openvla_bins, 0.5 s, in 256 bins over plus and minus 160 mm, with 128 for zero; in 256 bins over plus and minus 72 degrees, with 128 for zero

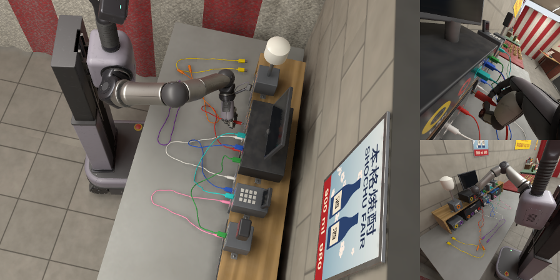R 102 -68 1799, 31 49 81, -26 87 -42, 2, tips 15 28 90, 15 47 91, 6 38 52, -9 37 47. Base. Camera 1816, 7 -42 -91

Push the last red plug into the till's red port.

129 128 128 128 128 128 0 128 128 128 128 128 128 128 128 128 128 128 128 128 128 128
